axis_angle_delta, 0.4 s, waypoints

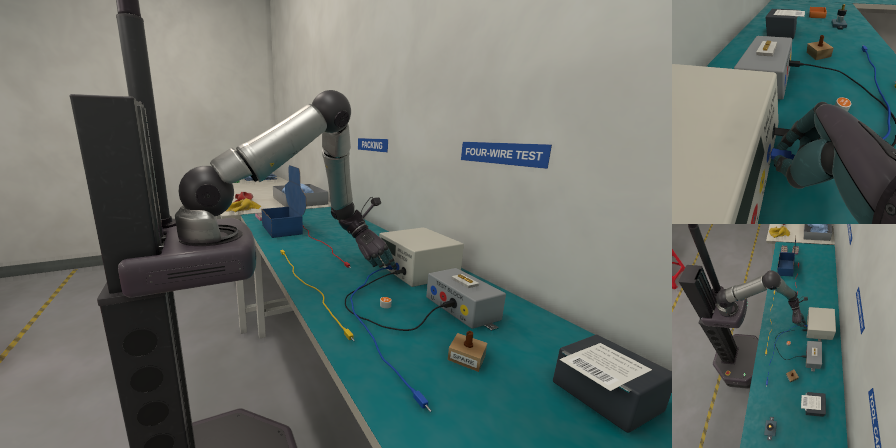R 582 34 45, 57 -9 -82, -15 -99 0, 0, tips 13 39 122, 16 59 126, 7 45 63, -10 43 56, -22 41 51. Base. Camera 47 -779 444, 37 89 -27, 92 -39 1

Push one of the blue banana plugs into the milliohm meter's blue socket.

position: 1.3 0.7 0.0; rotation: 0.08 -0.38 -0.92 1.2; thumb: 0.8 3.3 -1.8; index: 0.8 -4.0 -2.3; middle: 0.0 0.0 0.0; ring: 0.0 0.0 0.0; little: 0.0 0.0 0.0
base: 0.0 0.0 0.0
